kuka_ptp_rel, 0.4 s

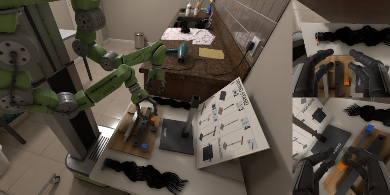R joints -49 -28 62 75 99 116 -33, 465 -13 115, 62 -31 -72, -70 -62 -34, 32, tips 18 -24 146, 18 24 146, -18 24 146, -18 -24 146. L joints -1 -31 83 64 112 157 -67, 439 194 128, 0 0 -100, 100 0 0, 36, tips 18 26 147, 18 -26 147, -18 -26 147, -18 26 147. Torso joints 630. Base. Camera 575 -477 650, -21 73 -65, 96 28 0

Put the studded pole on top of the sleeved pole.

R: PTP_REL {A1 3.07, A2 -0.44, A3 3.99, A4 -0.74, A5 3.42, A6 13.38, A7 -0.79}
R: GRIP(31.7)
L: GRIP(36.6)
